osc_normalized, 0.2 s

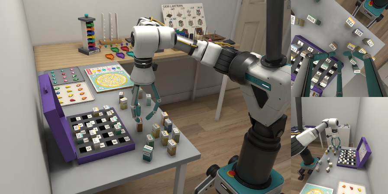R 601 -124 90, 1 1 -100, -3 100 0, 30, tips 0 -22 199, 18 10 199, -18 10 199. Base. Camera 947 534 594, -42 -76 -49, -88 47 3

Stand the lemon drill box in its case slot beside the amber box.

[-0.168, 0.079, -0.010, -0.007, 0.005, 0.025, 0.66, 0.000, 0.000, 0.000, 0.000, 0.000, 0.000, 0.000, 0.000, 0.000, 0.000, 0.000, 0.000]
